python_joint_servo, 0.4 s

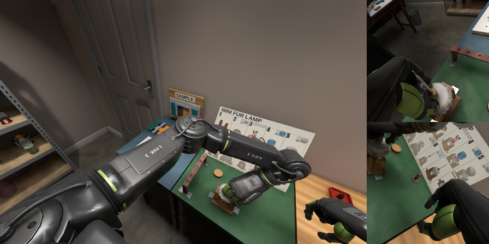R joints 55 82 -61 135 -113 55 -155, 373 -247 174, -1 0 -100, 85 53 -1, 15, tips 15 26 124, 15 68 125, 7 44 74, -10 40 66, -22 39 59. L joints 86 -9 -101 69 -76 115 47, 388 -14 138, 17 21 -96, 78 -63 0, 20, tips 15 -23 124, 16 -71 125, 6 -44 74, -10 -41 66, -21 -39 60. Torso joints 451. Base. Camera 100 36 634, 71 37 -61, 46 -89 0
right.servo_j([0.952, 1.428, -1.070, 2.358, -1.964, 0.958, -2.704])
right.gripper.move(0.015)
right.move_thumb(0.015, 0.026, 0.124)
right.move_index(0.015, 0.068, 0.125)
right.move_middle(0.007, 0.044, 0.074)
right.move_ring(-0.010, 0.040, 0.066)
right.move_little(-0.022, 0.039, 0.059)
left.servo_j([1.497, -0.161, -1.771, 1.206, -1.330, 2.014, 0.818])
left.gripper.move(0.020)
left.move_thumb(0.015, -0.023, 0.124)
left.move_index(0.016, -0.071, 0.125)
left.move_middle(0.006, -0.044, 0.074)
left.move_ring(-0.010, -0.041, 0.066)
left.move_little(-0.021, -0.039, 0.060)
torso.move(0.451)
base.move(0.000, 0.000, 0.000)

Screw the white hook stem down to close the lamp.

right.servo_j([0.952, 1.429, -1.070, 2.359, -1.964, 0.957, -2.704])
right.gripper.move(0.014)
right.move_middle(0.007, 0.043, 0.074)
right.move_ring(-0.010, 0.041, 0.065)
left.servo_j([1.434, -0.046, -1.656, 1.055, -1.111, 1.874, 1.360])
left.move_thumb(0.015, -0.022, 0.124)
left.move_index(0.015, -0.072, 0.125)
left.move_ring(-0.010, -0.041, 0.065)
